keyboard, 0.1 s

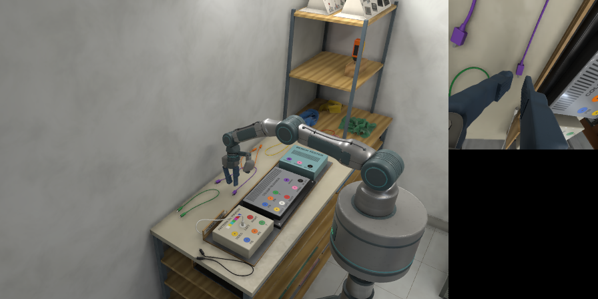R 37 1255 1578, 5 97 -24, 86 -17 -49, 21. Base. Camera 1325, -1 55 83, 100 2 0

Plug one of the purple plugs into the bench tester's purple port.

> a1 s1
